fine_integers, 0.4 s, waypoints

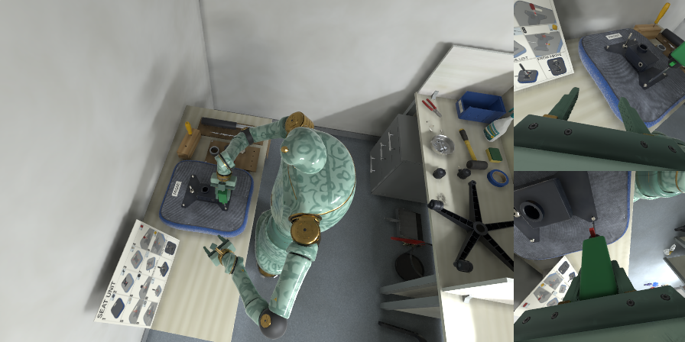R 385 5 263, 7 42 -90, -99 15 -1, 42. L 420 208 186, 52 -56 -64, -74 -67 -1, 72. Base. Camera 263 524 1517, -3 -47 -88, -100 -2 4
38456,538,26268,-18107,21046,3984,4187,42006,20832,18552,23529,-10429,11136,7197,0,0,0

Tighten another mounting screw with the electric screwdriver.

38424,570,25220,-18103,21046,3981,3385,41945,20756,18537,23530,-10432,11139,7197,0,2,-1
